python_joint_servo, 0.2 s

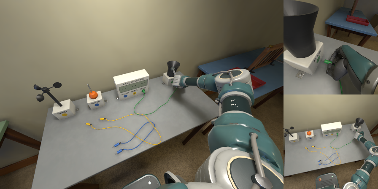R joints 81 60 -121 65 -137 45 -36, 607 -575 34, 48 -1 -88, -2 -100 0, 2, tips 18 33 107, 19 54 110, 6 45 62, -10 43 56, -22 41 51. Torso joints 728. Base. Head -24 48. Camera 126 -38 648, 61 -27 -74, -41 -91 0
arm.servo_j([1.411, 1.046, -2.110, 1.127, -2.385, 0.787, -0.625])
arm.gripper.move(0.002)
arm.move_thumb(0.018, 0.033, 0.107)
arm.move_index(0.019, 0.054, 0.110)
arm.move_middle(0.006, 0.045, 0.062)
arm.move_ring(-0.010, 0.043, 0.056)
arm.move_little(-0.022, 0.041, 0.051)
torso.move(0.728)
base.move(0.000, 0.000, 0.000)
head.move(-0.418, 0.835)

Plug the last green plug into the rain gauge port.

arm.servo_j([1.410, 1.037, -2.109, 1.115, -2.368, 0.793, -0.633])
arm.gripper.move(0.000)
arm.move_thumb(0.019, 0.041, 0.102)
arm.move_index(0.021, 0.042, 0.102)
arm.move_middle(0.006, 0.044, 0.063)
arm.move_ring(-0.010, 0.042, 0.056)
arm.move_little(-0.021, 0.041, 0.052)
